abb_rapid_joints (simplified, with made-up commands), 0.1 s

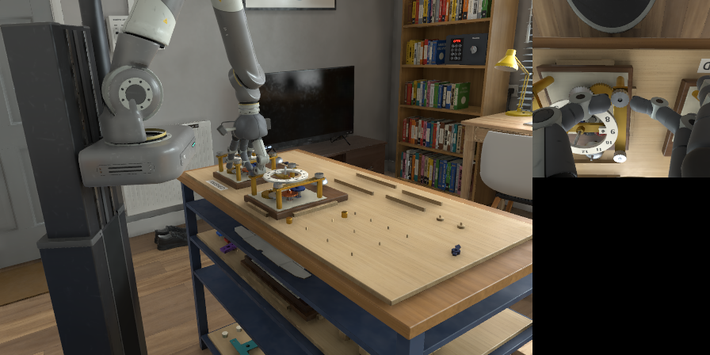R joints -24 21 24 137 -28 28 -59, 306 258 109, 0 0 -100, -47 88 0, 25, tips 0 -26 158, 30 109 169, 0 22 160, -30 111 168. Torso joints 835. Base. Camera 357 -942 461, -1 95 -30, 100 -1 -5
MoveAbsJ [-23.8,21.2,24.3,137.5,-28.5,28.5,-59.2], v10, fine, tool0;
g_MoveTo 24.6;
Set_thumb [0.0,-26.1,158.1];
Set_index [30.3,108.8,168.9];
Set_middle [0.0,21.7,160.4];
Set_ring [-30.3,111.2,167.6];
Set_torso [834.7];
Set_base [0.0,0.0,0.0];

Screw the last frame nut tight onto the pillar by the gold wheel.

MoveAbsJ [-17.7,22.2,30.9,137.7,-34.7,29.5,-81.5], v300, fine, tool0;
Set_thumb [0.0,-25.4,158.2];
Set_index [30.3,121.9,159.1];
Set_middle [0.0,21.8,160.4];
Set_ring [-30.3,122.1,159.4];
Set_base [-0.1,0.0,0.0];
